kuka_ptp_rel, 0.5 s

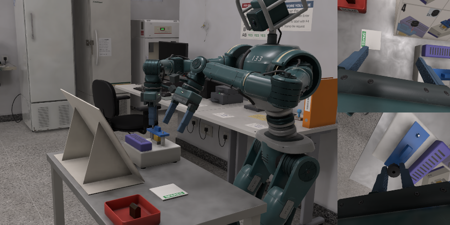R joints 87 12 -83 75 -95 95 -93, 512 -18 145, 0 -1 -100, 41 91 -1, 26. L joints 87 54 -80 118 -115 88 71, 495 225 192, 47 7 -88, 15 -99 1, 110. Torso joints 426. Base. Camera 820 1393 503, -25 -94 -22, -97 25 1

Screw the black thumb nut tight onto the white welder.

R: PTP_REL {A1 -1.00, A2 0.23, A3 -0.57, A4 0.34, A5 -0.71, A6 -1.00, A7 0.09}
R: GRIP(18.4)
